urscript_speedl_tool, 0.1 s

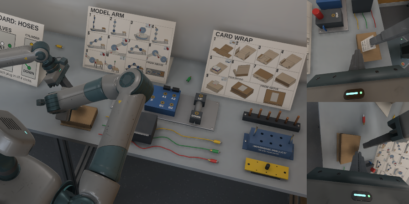R -278 1388 1126, 14 79 60, 18 -62 77, 0. L -293 1413 1195, 47 86 -18, -24 -7 -97, 0. Base. Camera 1488, 3 77 64, 100 -4 0

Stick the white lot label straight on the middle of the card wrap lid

speedl(in_tool([0.000, -0.013, 0.015, 0.00, 0.00, 0.00]), a=5) # right
rq_move(255) # right
speedl(in_tool([0.000, 0.000, 0.000, 0.00, 0.00, 0.00]), a=5) # left
rq_move(255) # left
set_base([0.000, 0.000, 0.00])
